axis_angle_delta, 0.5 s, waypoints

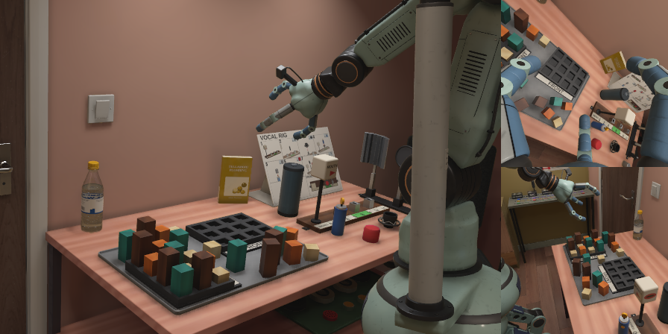R 390 -71 386, 76 -14 -63, -2 -98 19, 114, tips 0 -66 147, 56 32 147, -56 32 147. Base. Camera -327 1061 646, 55 -79 -28, -80 -59 11

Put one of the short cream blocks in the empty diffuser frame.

position: -0.3 -4.2 -5.1; rotation: -0.54 0.82 0.19 15.3; gripper: 7.8; thumb: 0.0 1.4 0.0; index: -1.9 -1.1 0.0; middle: 1.9 -1.1 0.0
base: 0.0 0.0 0.0
